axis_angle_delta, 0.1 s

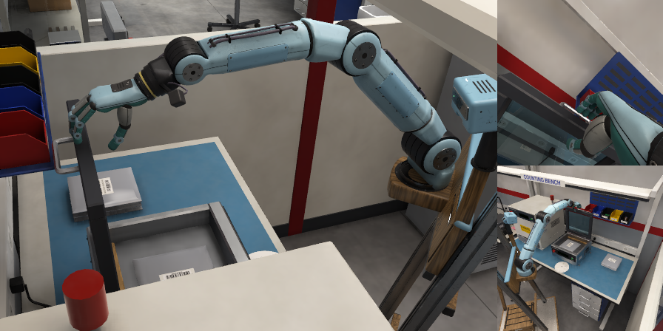R 793 558 1441, 30 27 -92, 67 63 40, 52, tips 15 13 125, 21 80 125, 4 80 125, -12 81 122, -28 83 109. Camera 185 1244 2016, 31 -75 -58, -91 -41 5

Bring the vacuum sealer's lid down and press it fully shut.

position: 2.1 1.6 -0.7; rotation: 0.39 0.16 0.91 1.7; gripper: 5.2; thumb: 0.0 0.0 0.0; index: 0.0 0.0 0.0; middle: 0.0 0.0 0.0; ring: 0.0 0.0 0.0
